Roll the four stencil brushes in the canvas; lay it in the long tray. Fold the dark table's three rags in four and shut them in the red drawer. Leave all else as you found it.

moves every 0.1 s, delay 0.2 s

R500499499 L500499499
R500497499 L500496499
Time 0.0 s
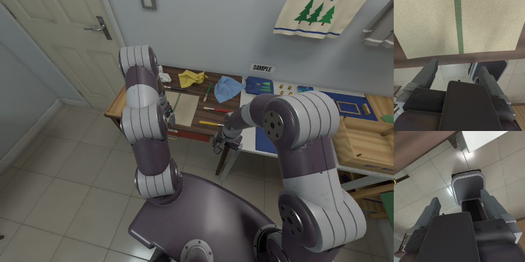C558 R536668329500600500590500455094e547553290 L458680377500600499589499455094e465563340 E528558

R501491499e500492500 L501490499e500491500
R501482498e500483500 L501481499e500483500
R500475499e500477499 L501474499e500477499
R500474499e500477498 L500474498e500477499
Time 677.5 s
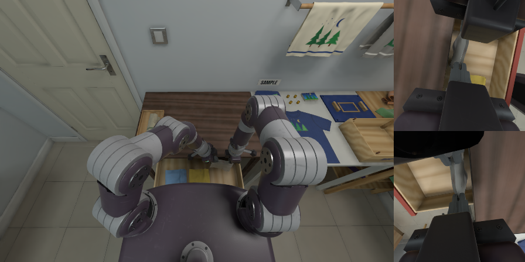C558 R551710333503600500496500600004e550583320 L529708333548588500504498400004e485595306 E500557

R499510492499500500500 L500510491498500500500
R500509490498500500500 L499509490498500500500
R500509488497500500500 L499509488497500500500
R499509487497500500500 L499509486497501500500
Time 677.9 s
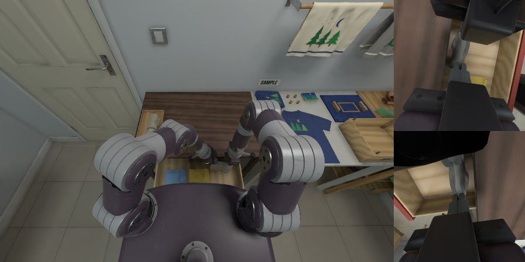C558 R551714332503600499496501600004e550588320 L530712331548588499504497400004e486599306 E500557

R499509486496501500500 L500509485497501500500
R499508486496501500500 L500508486497500500500
R500507486497500500500 L499508487496500500500
R500506489498500500500 L499506489
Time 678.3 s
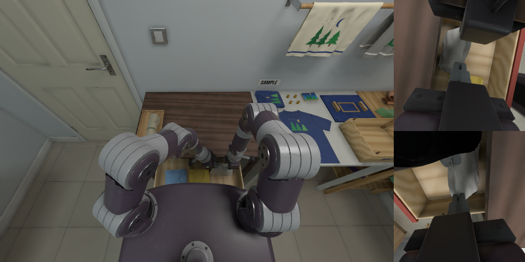C558 R551719327503600494496506600004e550592321 L530717326548588495503493400004e487602306 E500557

R499504492498500500500 L500504493498500500500
L500502496
R500500498 L499500498
hold
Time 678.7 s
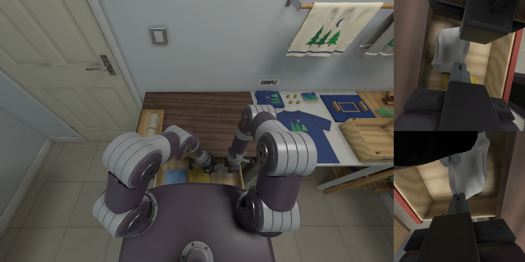C558 R551722323503599490497510599004e550595322 L530719322548587492504489401004e488605305 E500557

hold
hold
R499501497 L500501497
R499503494499500500500 L500503494499500499500
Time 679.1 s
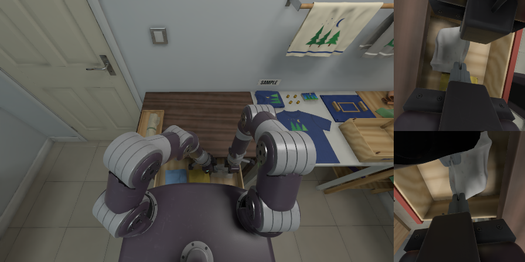C558 R551722322503599490496510599004e550595322 L530720321548587491504488401004e488605305 E500557

R500505490498500500500 L500505490497500499500
R500507488497500500500 L500507488497500500500
R500509485496501500500 L500509486496501500500
R500509485496501500500 L500509485496501500500
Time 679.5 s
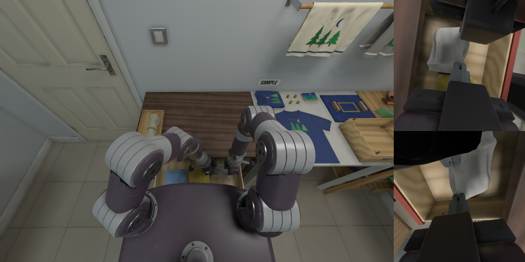C558 R552724319503599488496512599004e550596322 L530721319548587489504486401004e488606305 E500557

R500509486496500500500 L500509486495500500500
R499510486495500500500 L499510486495500500500
R499511487495500500500 L499511487495500500500
R499511487495500500500 L499512487495500500500
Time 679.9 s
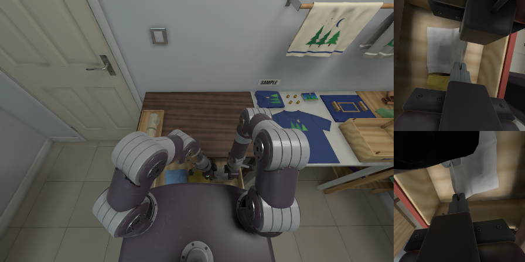C558 R552728314503598482497519598004e550601324 L530726313548586484504479402004e489610305 E500557

R500511488495500500500 L499511488495500499500
R500510488495500500500 L499510488495500499500
R499509489495500500500 L499509490495500500500
R499509490496500500500 L500509490496500500500
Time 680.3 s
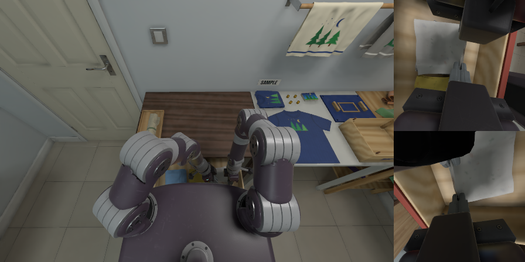C558 R552733309503596474497526596004e550607328 L530731308549584477503472404004e490615305 E500557

R499509490496500500500 L500509490496500500500
R499508492497500500500 L499508492497500500500
R500505493498500500500 L499506494497500500500
R500503496499500500500e500505497 L499503495
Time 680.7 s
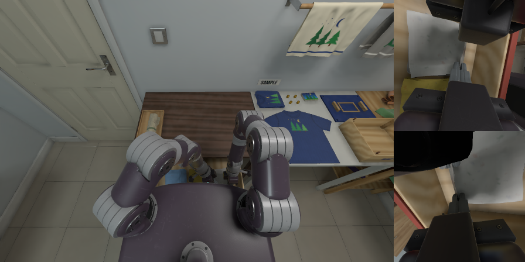C558 R552737305503595469496532595004e550613331 L531734305548583473504467406004e491620306 E500557

L500501497
R499500498 L499500498
hold
hold
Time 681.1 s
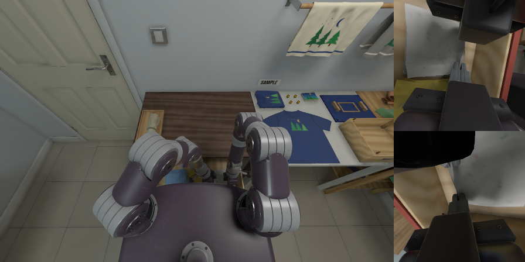C558 R552738303504594466496534594004e550615331 L531736303548582471504465406004e491622306 E500557

hold
hold
R500499498500500499510 L500499497500500500510
R500498496500500499511 L500498496
R500498495 L500498495
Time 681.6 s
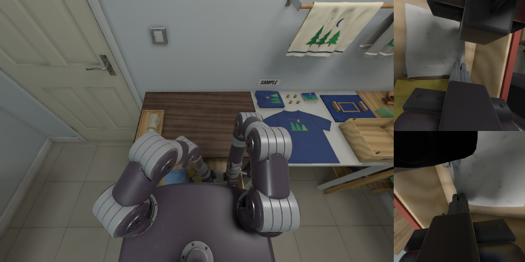C558 R552738303504594467496534594004e550615331 L531736303548582471504465407004e491622306 E500557

R499498495500500500507 L500497495500500500508
R499498495 L499497495
R500497495 L499498495
R500497495 L499497495
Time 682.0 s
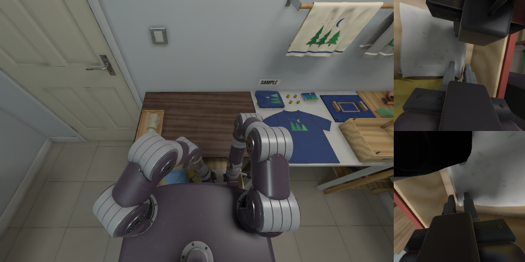C558 R552738302504594467496534594022e549614330 L531735301548583471504465406022e492621305 E500557

R500496494 L500496495
R500494494 L500494495
R500491495 L500492495
R499487496 L500487497
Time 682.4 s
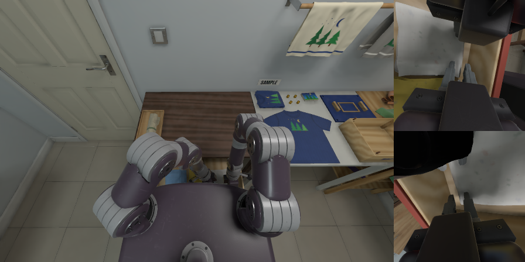C558 R552737300504594467496534594022e549614329 L531734299548583471504465407022e492620304 E500557

R499482498 L499482498
R500474503 L499474503
R500468507 L499467507
R500462512 L500461513
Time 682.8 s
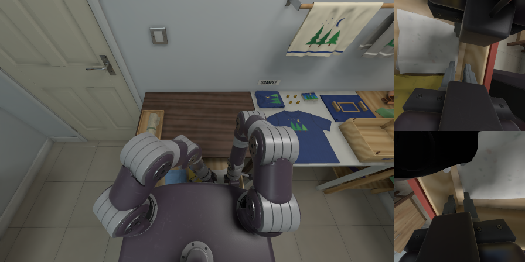C558 R552732299504594467496534594022e549608328 L531730299548583471504465406022e492615302 E500557

R500460515 L500460516
R500462516 L500463517
R500469515 L500469516
R500482509 L500481510e499484508
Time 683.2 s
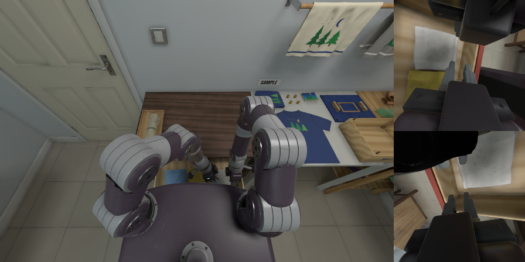C558 R552715305504594467496533594022e549593330 L531713305549583471504465406022e490601304 E500557

R499493504 Le501494506
hold
hold
R500499499
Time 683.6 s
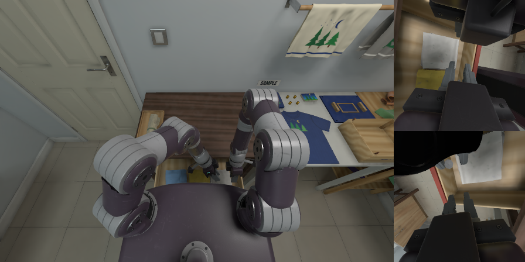C558 R552710308504594467496533594022e550586330 L531708308548582471504465407022e489595306 E500557

L499499499
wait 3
L499499499 B496500500
B484500500
L499499498 B468500500
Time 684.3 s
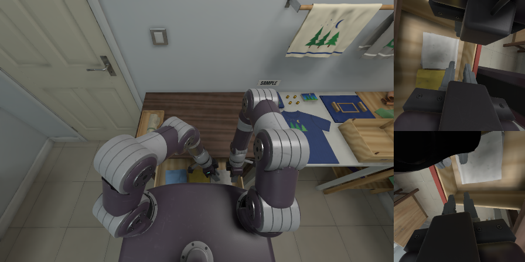C558 R552710308504594466496534594022e550586330 L531708308548582471504465407022e489595306 E500557

B454500500
B447500499
R499499497500500500500 B446500499
B452500500
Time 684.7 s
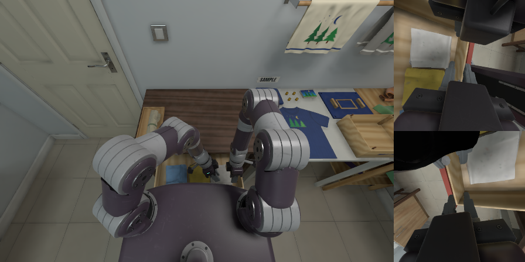C558 R552710307504594466496534594022e550586327 L530708306548582470504464407022e489594304 E500557

B464500500
R500500504 B481500500
hold
hold
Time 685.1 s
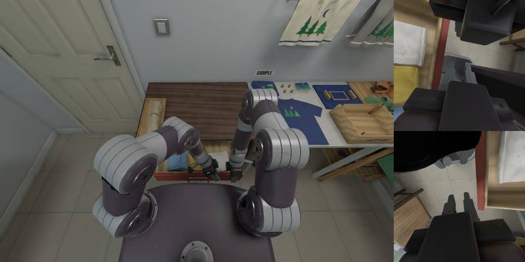C558 R552710309504594467496534594022e549586330 L530708309548583471504465406022e489595307 E500557

hold
hold
hold
hold
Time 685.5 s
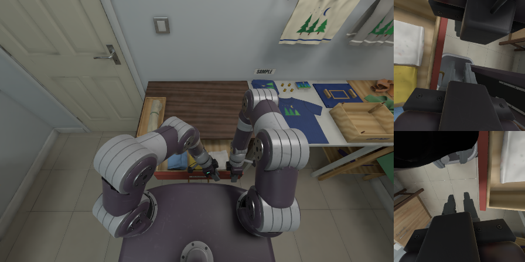C558 R552710308504594466496534594022e550586329 L530708308548582470504464407022e489595305 E500557

hold
hold
R498500499501500500500 L492498500501500501500
R497501498502500500497 L483496499502501502504
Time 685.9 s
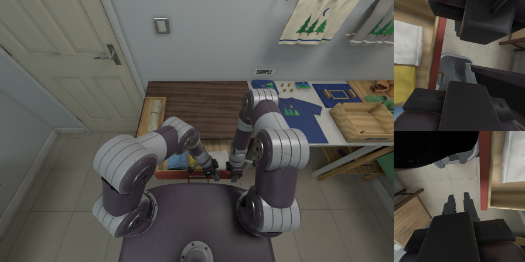C558 R552710308504594466496534594022e550586330 L530708308548583471504465407022e489595307 E500557

R495503497504500500500 L472493500504502504500
R494504498505501500497 L464491502505502505504
R493505498506501500500 L458490502506503506500
R493505498507500500497 L454490501506503507503
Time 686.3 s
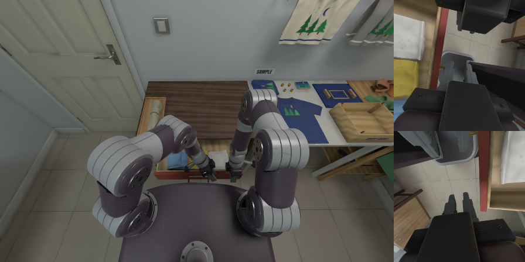C558 R551711308504595469496531595019e548586329 L524706308546585472503467406026e486592306 E500557

R492506498507500500500 L452490502506503507500
R492506498507501500497 L453490502506503507504
R492505498507501501500 L453490502506503508500
R492506498507500501500 L453490502506503508504
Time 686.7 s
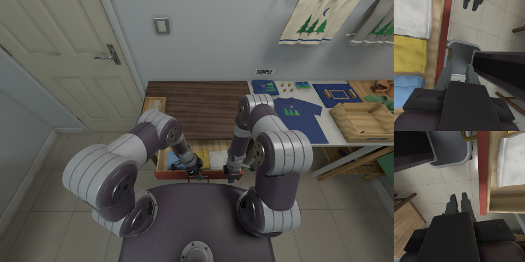C558 R548714307504597477497523597013e546588325 L506702309538590478502476403033e476583304 E500557

R492507499506500501500 L452491502505502508500
R490508500507500501500 L452492502504502508503
R489509502507500502500 L452493504503501507500
R489510502508500502497 L452493503502500507504
